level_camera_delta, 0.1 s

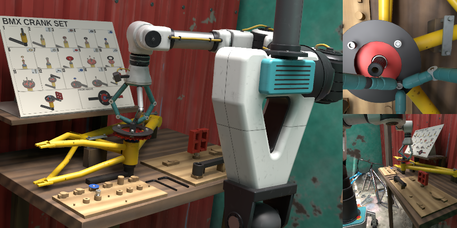R -74 404 1523, 0 100 0, -26 0 97, 10, tips 0 -11 166, 10 5 167, -10 7 167. Base. Camera 531, 2 22 98, 99 -11 0

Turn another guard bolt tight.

R500500500500430500501t500500500i500500500m499500500 B500500500
